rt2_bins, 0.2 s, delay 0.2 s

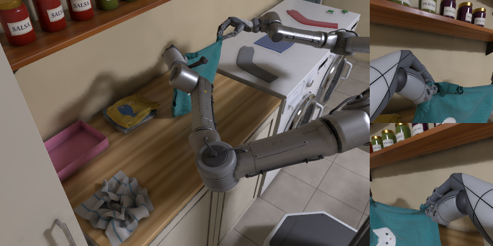R 766 -108 271, 23 81 -54, 88 7 48, 0, tips 19 50 132, 26 61 136, 7 57 135, -11 52 132. L 758 164 292, 29 -75 -59, -88 4 -48, 0, tips 19 -50 131, 18 -65 136, 5 -60 134, -11 -57 132. Base. Camera 54 969 915, 49 -56 -67, -76 -65 0

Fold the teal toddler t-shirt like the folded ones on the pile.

0 128 128 128 128 128 128 255 128 128 128 128 128 128 128 128 128 128 128 128 128 128 128 128 128 128 255 128 128 128 128 128 128 128 128 128 128 128 128 128 128 128
